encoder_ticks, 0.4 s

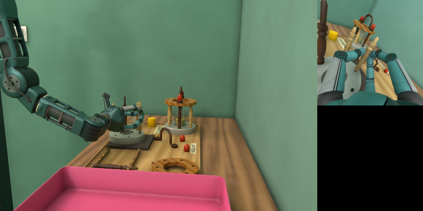R joints -15 4 61 93 -84 -25, 412 303 125, 53 85 -1, 85 -53 -1, 6, tips 0 -22 152, 5 3 150, -6 3 152. Torso joints 775. Base. Camera 849 -670 387, -34 92 -21, 94 35 1
1881,2090,2741,3105,1096,1766,6,0,-22,152,5,3,150,-6,3,152,775,0,0,2048

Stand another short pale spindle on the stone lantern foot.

1878,2125,2633,3109,1099,1701,24,0,5,137,-23,-13,126,24,-14,124,774,0,0,2048
